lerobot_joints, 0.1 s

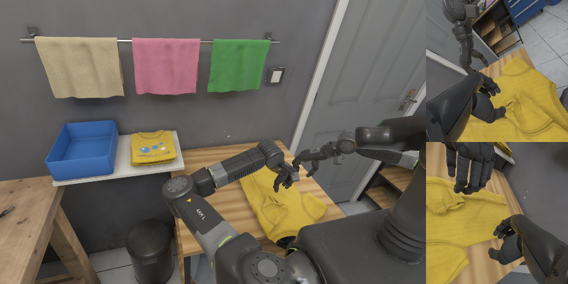R joints 95 63 -95 108 91 -48 -5, 492 -224 85, 0 0 -100, 67 75 0, 31, tips 15 24 124, 21 69 125, 4 70 125, -12 70 121, -27 72 109. L joints 80 22 -72 108 73 -69 9, 410 -67 112, 0 1 -100, -27 96 0, 35, tips 15 -23 124, 21 -72 126, 4 -72 125, -12 -73 122, -28 -75 109. Torso joints 234. Base. Camera -87 374 731, 78 -24 -58, -25 -97 6
{"right_j1.pos": 95.2, "right_j2.pos": 63.4, "right_j3.pos": -94.9, "right_j4.pos": 107.6, "right_j5.pos": 91.4, "right_j6.pos": -48.1, "right_j7.pos": -5.3, "right_grip.pos": 32, "right_thumb_x.pos": 15.2, "right_thumb_y.pos": 23.9, "right_thumb_z.pos": 124.1, "right_index_x.pos": 20.8, "right_index_y.pos": 69.4, "right_index_z.pos": 125.1, "right_middle_x.pos": 4.3, "right_middle_y.pos": 69.7, "right_middle_z.pos": 125.3, "right_ring_x.pos": -12.2, "right_ring_y.pos": 70.5, "right_ring_z.pos": 121.4, "right_little_x.pos": -27.2, "right_little_y.pos": 72.2, "right_little_z.pos": 109.0, "left_j1.pos": 79.8, "left_j2.pos": 21.5, "left_j3.pos": -72.4, "left_j4.pos": 108.2, "left_j5.pos": 73.5, "left_j6.pos": -69.0, "left_j7.pos": 9.0, "left_grip.pos": 36, "left_thumb_x.pos": 15.2, "left_thumb_y.pos": -22.6, "left_thumb_z.pos": 124.0, "left_index_x.pos": 20.8, "left_index_y.pos": -72.0, "left_index_z.pos": 125.6, "left_middle_x.pos": 4.2, "left_middle_y.pos": -72.3, "left_middle_z.pos": 125.4, "left_ring_x.pos": -12.2, "left_ring_y.pos": -73.0, "left_ring_z.pos": 121.5, "left_little_x.pos": -27.9, "left_little_y.pos": -74.7, "left_little_z.pos": 109.2, "t1.pos": 234.1, "forward.pos": 0.0, "left.pos": 0.0, "turn_left.pos": 0.0}

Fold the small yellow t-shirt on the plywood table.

{"right_j1.pos": 93.4, "right_j2.pos": 56.9, "right_j3.pos": -92.0, "right_j4.pos": 95.4, "right_j5.pos": 100.8, "right_j6.pos": -50.8, "right_j7.pos": -20.9, "right_grip.pos": 32, "right_thumb_x.pos": 15.0, "right_thumb_y.pos": 24.1, "right_thumb_z.pos": 124.1, "right_index_x.pos": 20.8, "right_index_y.pos": 69.5, "right_index_z.pos": 125.0, "right_middle_x.pos": 3.9, "right_middle_y.pos": 69.2, "right_middle_z.pos": 125.2, "right_ring_x.pos": -12.1, "right_ring_y.pos": 69.7, "right_ring_z.pos": 121.4, "right_little_x.pos": -27.2, "right_little_y.pos": 71.5, "right_little_z.pos": 109.0, "left_j1.pos": 79.6, "left_j2.pos": 15.3, "left_j3.pos": -73.8, "left_j4.pos": 104.6, "left_j5.pos": 71.5, "left_j6.pos": -68.5, "left_j7.pos": 9.9, "left_grip.pos": 37, "left_thumb_x.pos": 15.3, "left_thumb_y.pos": -21.5, "left_thumb_z.pos": 124.2, "left_index_x.pos": 20.8, "left_index_y.pos": -72.3, "left_index_z.pos": 125.6, "left_middle_x.pos": 4.2, "left_middle_y.pos": -72.0, "left_middle_z.pos": 125.4, "left_ring_x.pos": -12.3, "left_ring_y.pos": -72.8, "left_ring_z.pos": 121.5, "left_little_x.pos": -27.8, "left_little_y.pos": -75.0, "left_little_z.pos": 109.2, "t1.pos": 233.9, "forward.pos": 0.0, "left.pos": 0.0, "turn_left.pos": 0.0}
